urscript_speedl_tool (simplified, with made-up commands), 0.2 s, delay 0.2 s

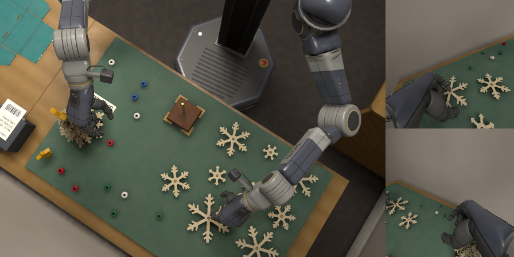R -234 910 123, 36 91 -23, -47 -4 -88, 19, tips 15 23 124, 15 71 126, 6 44 74, -10 40 66, -21 39 60. L 76 1070 -100, -30 94 16, 53 3 85, 27, tips 15 -18 125, 16 -75 125, 6 -44 75, -10 -40 67, -21 -39 59. Base. Camera 1173, 0 99 12, 100 0 0

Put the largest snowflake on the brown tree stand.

right: speedl(in_tool([-0.017, 0.160, 0.114, -0.26, -0.05, 0.61]), a=5)
right: rq_move(205)
right: set_thumb([0.000, 0.000, 0.000])
right: set_index([0.000, 0.000, 0.000])
right: set_middle([0.000, 0.000, 0.000])
right: set_ring([0.000, 0.000, 0.000])
right: set_little([0.000, 0.000, 0.000])
left: speedl(in_tool([-0.025, -0.055, 0.037, 0.00, 0.14, 0.05]), a=5)
left: rq_move(190)
left: set_thumb([0.000, 0.000, 0.000])
left: set_index([-0.002, -0.010, 0.003])
left: set_middle([0.000, 0.003, 0.009])
left: set_ring([0.000, 0.000, 0.000])
left: set_little([-0.001, 0.000, 0.009])
set_base([0.000, 0.000, 0.00])
